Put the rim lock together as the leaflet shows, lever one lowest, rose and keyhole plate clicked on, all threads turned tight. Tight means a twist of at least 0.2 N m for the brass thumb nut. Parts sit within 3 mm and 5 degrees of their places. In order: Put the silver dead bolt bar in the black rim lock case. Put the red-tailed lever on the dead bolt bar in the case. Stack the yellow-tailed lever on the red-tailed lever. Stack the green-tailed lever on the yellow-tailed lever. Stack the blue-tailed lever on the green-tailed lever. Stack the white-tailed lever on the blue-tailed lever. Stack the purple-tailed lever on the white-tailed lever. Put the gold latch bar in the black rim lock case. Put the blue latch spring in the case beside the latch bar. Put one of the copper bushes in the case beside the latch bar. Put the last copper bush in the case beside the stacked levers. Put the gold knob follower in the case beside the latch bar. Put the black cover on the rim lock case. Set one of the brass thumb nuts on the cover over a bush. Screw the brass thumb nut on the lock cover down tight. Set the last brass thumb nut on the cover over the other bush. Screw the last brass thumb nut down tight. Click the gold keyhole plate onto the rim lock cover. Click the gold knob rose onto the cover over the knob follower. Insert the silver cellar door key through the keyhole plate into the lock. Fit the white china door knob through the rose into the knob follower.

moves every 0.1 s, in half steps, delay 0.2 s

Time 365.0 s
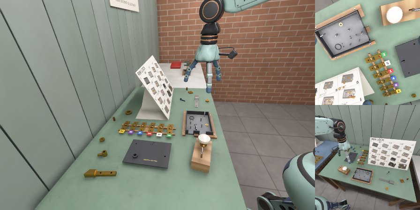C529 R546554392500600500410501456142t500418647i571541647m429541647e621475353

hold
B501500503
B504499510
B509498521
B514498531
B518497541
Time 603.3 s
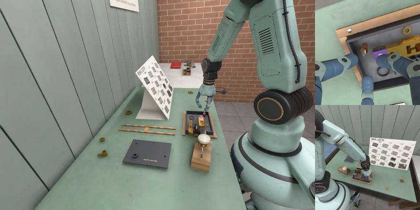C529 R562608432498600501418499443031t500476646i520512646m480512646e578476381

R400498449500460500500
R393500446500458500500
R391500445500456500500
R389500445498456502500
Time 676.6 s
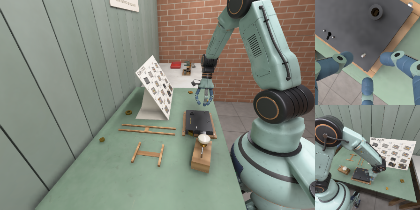C529 R566607441490594468516533593040t500470647i523513647m477513646e579485402

R515500532507502496500t500498502i508505504m491505504
R515500532507500496500
R515500532508500498500i507504502
R515502532506500499500
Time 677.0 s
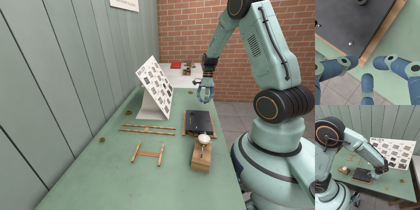C529 R569607449492596474517527595029t500475646i518511645m482511645e580486404

R515500532507500496500
R515500532507500496500
R514500530508500498500
R517502531508500498500
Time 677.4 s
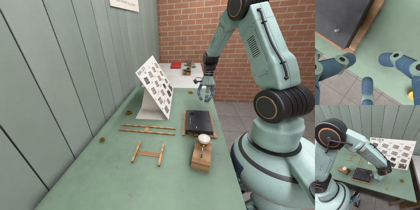C529 R572607455493597478517523596037t500473647i523513646m477513647e581487406

R517502531507500496500
R515500532507500496500
R515500532508500498500
R515502532506502499500
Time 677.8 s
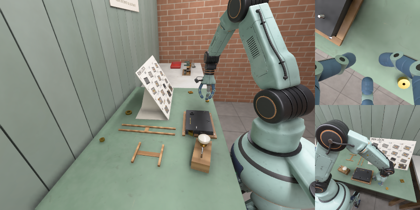C529 R576608463495599484518516597038t500473647i523513646m477513647e582488409

R515500532506502499500
R514500530507500496500
R515500532507500496500
R514502530508500498500
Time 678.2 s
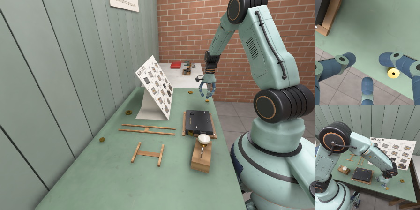C529 R579608469496599488519513597038t500473647i523513646m477513647e583489411

R517502531508500498500
R517500531508500498500
R515504532507500496500
R515512532507500496500
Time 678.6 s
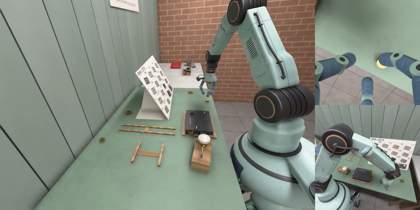C529 R582608476498600493519507598038t500473647i523513646m477513647e584491413

R512526528506500499500
R511540522506500499500
R507546515
R503538505
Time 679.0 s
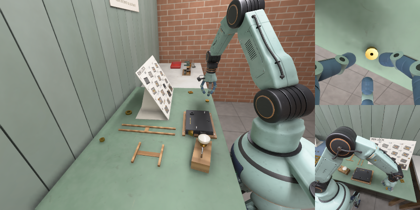C529 R586612483499600499519502598038t500473647i523513646m477513647e585495418

R500522502
R500508500
hold
R500500498
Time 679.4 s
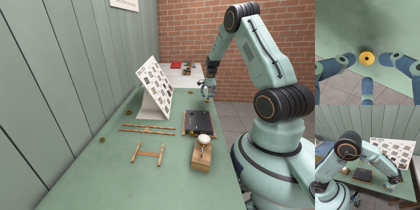C529 R586619485500600500519500598038t500473647i523513646m477513647e585498421

hold
R500506500
R502516500502502500500
R502524498
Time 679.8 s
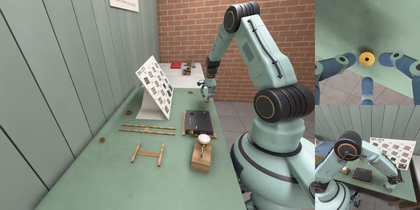C529 R586619485500600500519500598038t500473647i523513646m477513647e585498421

R502526498t500501500i499500500m502499500
R502524500t500505500i496498500m505497500
R500522500
R500514500t500505500i496498500m505497500
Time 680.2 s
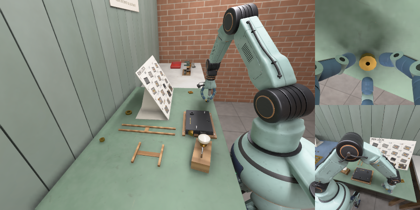C529 R587623484500600501520499598037t500473647i523513646m477513647e585499422

R500506500t500505500i496498500m505497500
Rt500505500i496498500m505497500
Rt500505500i496497500m505497500
Rt500503498i496497498m505497497
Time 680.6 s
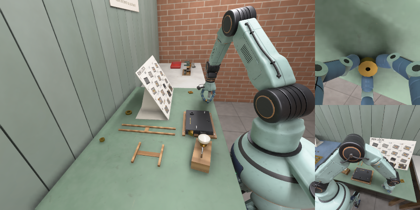C529 R587626485500600501520499598024t500480647i518511647m483510647e585501424

Rt500509495i488493494m513493493
Rt500515492i481489489m519489488
Rt500516492i480489488m520489488
hold
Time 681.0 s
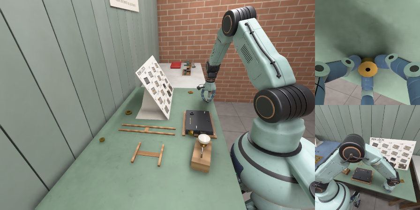C529 R587626485500600501520499598021t500482646i517510646m485509646e585501424

hold
hold
R500498500
R500490500
R500482500
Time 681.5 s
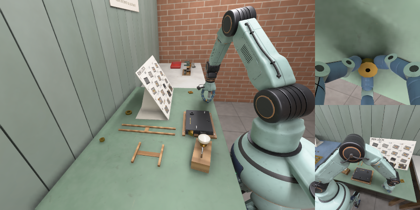C529 R587626484500600501520499598020t500482646i516509646m485509646e585501424

R500476500
R500474500
R500484500
R500494500
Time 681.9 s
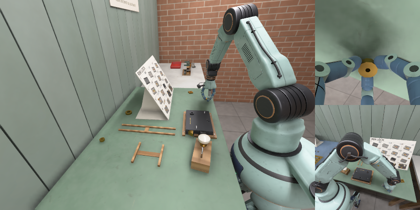C529 R587622484500600501520499598020t500482646i516509646m485509646e585499422

hold
hold
R500486498500498500500
R497470496500494500500
R493458485500484500500
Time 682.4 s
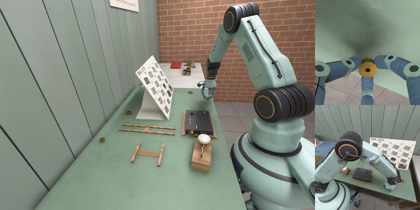C529 R587621484500600501519499598020t500482646i516509646m485509646e585498421

R486456472498468500500i481491489m520488487
R479468457498450498500
R473482446500436498500
R471488439500430500500
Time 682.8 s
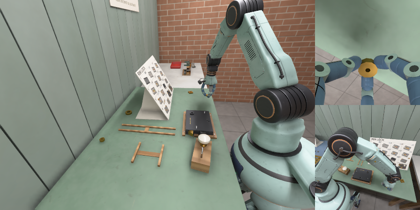C529 R585613481500600500507500600020t500482646i516509646m485508646e585493416

R471490437500430500500
R471492439500428500500
R469492439498428498500
R469492439498428498500
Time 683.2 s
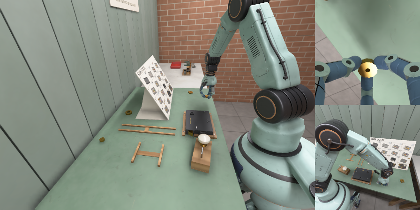C529 R579610469500600501458499591020t500482646i516510646m484508646e582486406

R471492439498428500500
R471492439498428500500
R471490437500428500500
R469492437500428500500
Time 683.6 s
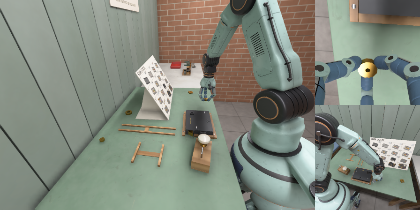C529 R572608455500600500417500555020t500482646i516510646m484508646e579482397

R469492437498428500500
R471492439498428500500
R471492439498428500500
R471492439498428500500
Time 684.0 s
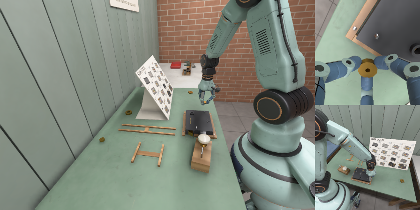C529 R566606442500600501400500504020t500482646i516510646m484508646e578477387

R471490439498430500500
R469492439498430500500
R469492439498430500500
R469492437498428500500
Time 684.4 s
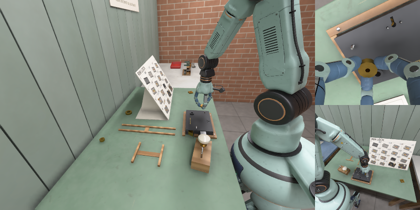C529 R559604428500600500413500451020t500482646i516510646m484508646e578474377

R471492439498428500500
R471492439498428502500
R471492439498430502500
R472498442498434500500i482490490m521490487
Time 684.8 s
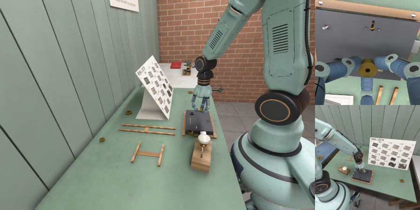C529 R553603415501600500451500413020t500482646i516510646m484508646e580472368

R475510450498444500500
R483532467498460500500
R492546481498478502500
R496544493500490502500
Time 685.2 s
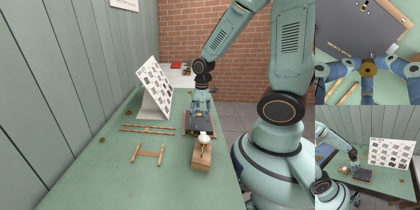C529 R547603402501600500497500400020t500482646i516509646m485508646e582471364

R500534498
R500518500
hold
hold
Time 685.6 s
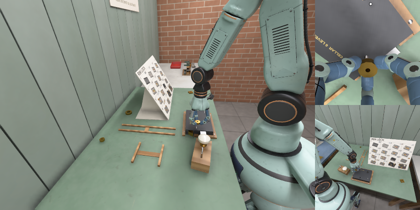C529 R546612400500600500509500400020t500482646i516509646m485509646e575474369

R498506500498500500500
R498514500
R498514500498500500500
R498512500
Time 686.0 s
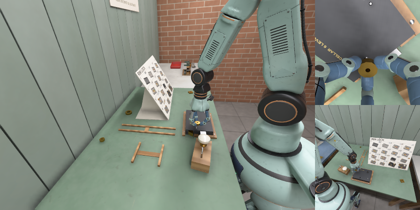C529 R545614400500600499508499400020t500482646i516509646m485509646e573475371

R500514500
R502514500
R500510500
hold
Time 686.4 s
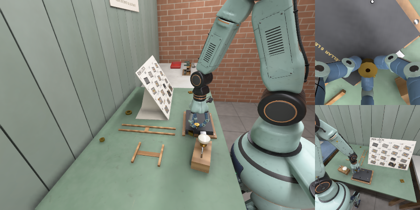C529 R545616400500600498508498400020t500482646i516509646m485509646e571476373

hold
R502500500500548500500t499514494i481491490m521488488
R502500500500594500500
R502500500500610500500
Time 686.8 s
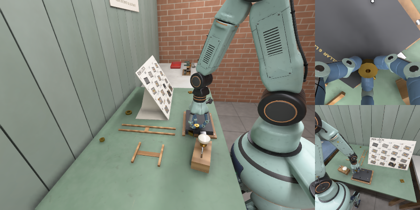C529 R545617400500600498508498400020t500483646i516509646m484509646e570476373

R502500498500612500500
R502500498500612500500
R502500498498612500500
R502500498498610500500
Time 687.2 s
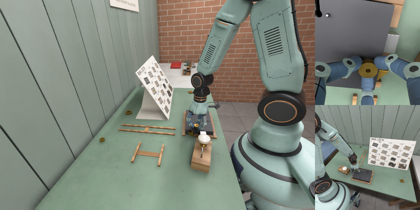C529 R545617400499600499438499422020t500483646i516510646m484509646e571476373

R500500498500612500500
R500498498500610500500
R500498498498612500500
R500500498498612500500t499513493i481491489m522487486
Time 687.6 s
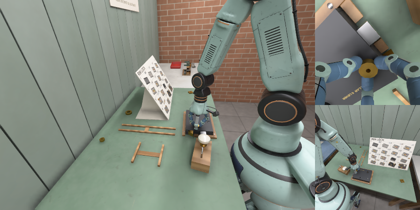C529 R545617399498600501400498505020t500483646i516510646m484509646e571476372

R498500498500614500500
R498500498500612500500
R498500500500612500500
R498498500500612500500
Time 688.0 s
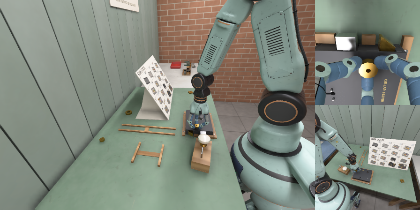C529 R545617399499600502437498577020t500483646i515510646m484509646e570476372

R498498500500612500500
R498500500500612500500
R498500500500614502500
R500500502500614502500
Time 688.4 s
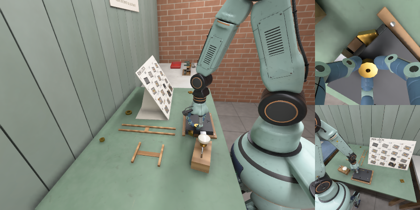C529 R545617399501600502515498599020t500483646i516510646m484509646e570476372

R500500502500612500500
R500500502500612500500
R500500502500612500500
R500500502500612500500
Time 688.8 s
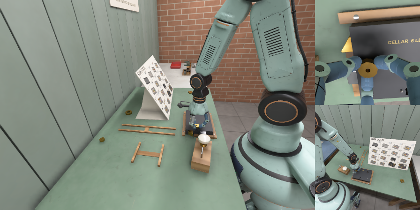C529 R545617399501600501578498563020t500483646i516510646m484509646e570476373

R500500502500612500500
R500500502500612500500
R502500502500604500500t499511495i485494493m517491491
R502500500500566500500t500504499i495498498m506497498
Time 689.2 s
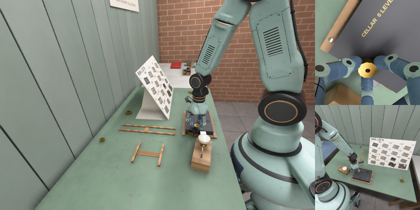C529 R545617400501600499597499475020t500483646i516510646m484508646e570476373

R500500500500522500500t500499500i501500500m499500500
Rt500497500i503501500m498501500
Rt500496500i503502500m497502500
hold
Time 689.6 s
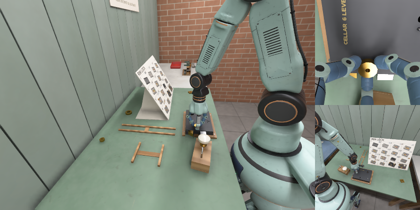C529 R545617400501600499579499439022t500481646i517510646m483509647e570476373

Ri501501500
Rt500499500i501500500m498501500
R500500500500492500500t500498500i501500500
R500500500500454500500m499501500
